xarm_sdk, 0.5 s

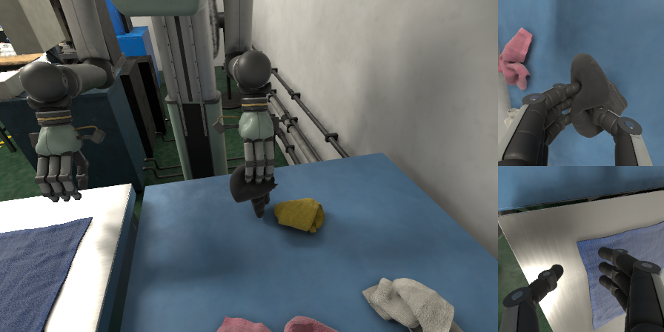R 525 -125 982, 37 6 -93, 92 14 37, 50, tips 0 -35 145, 23 32 146, 0 33 147, -23 33 146. L 467 294 987, 40 4 -91, -89 -20 -40, 11, tips 0 12 143, 23 -9 145, 0 -17 147, -23 -10 145. Base. Camera 931 307 1378, -78 -5 -62, -5 100 -2
right.set_servo_cartesian([524.7, -125.4, 981.6, 158.2, -0.2, 99.0])
right.set_gripper_position(335)
right.move_thumb(0.0, -34.5, 145.3)
right.move_index(23.0, 32.3, 146.3)
right.move_middle(0.0, 32.8, 146.6)
right.move_ring(-23.0, 33.3, 146.4)
left.set_servo_cartesian([467.4, 294.2, 987.1, -156.3, -2.4, -78.2])
left.set_gripper_position(72)
left.move_thumb(0.0, 11.6, 143.3)
left.move_index(23.0, -9.4, 145.0)
left.move_middle(0.0, -16.7, 147.2)
left.move_ring(-23.0, -10.1, 145.2)
base.move(0.0, 0.0, 0.0)

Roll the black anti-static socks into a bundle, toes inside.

right.set_servo_cartesian([524.7, -125.6, 981.4, 158.2, -0.2, 99.0])
right.set_gripper_position(337)
right.move_thumb(0.0, -35.0, 145.0)
right.move_index(23.0, 33.0, 146.2)
right.move_middle(0.0, 33.0, 146.4)
right.move_ring(-23.0, 33.4, 146.3)
left.set_servo_cartesian([464.0, 300.6, 1008.3, -158.1, -1.2, -80.2])
left.set_gripper_position(0)
left.move_thumb(0.0, -1.3, 137.4)
left.move_index(23.0, -4.5, 143.3)
left.move_middle(0.0, -3.7, 143.2)
left.move_ring(-23.0, -4.9, 143.2)
base.move(-0.1, 0.2, 0.0)
